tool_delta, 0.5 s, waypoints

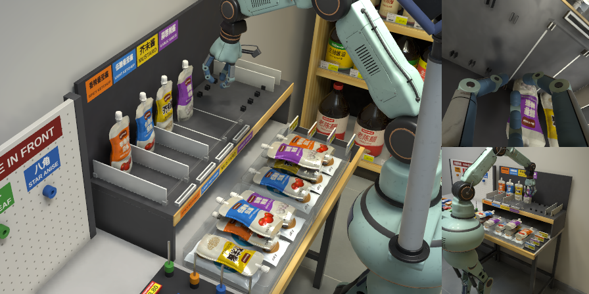R 36 925 1587, -16 98 9, -46 0 -89, 26, tips 0 -21 146, 18 11 146, -19 11 146. Base. Camera 1214, 3 60 80, 100 -4 0

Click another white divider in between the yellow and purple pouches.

R505308512500500501500t500501500i500500500m500500500 B500500500
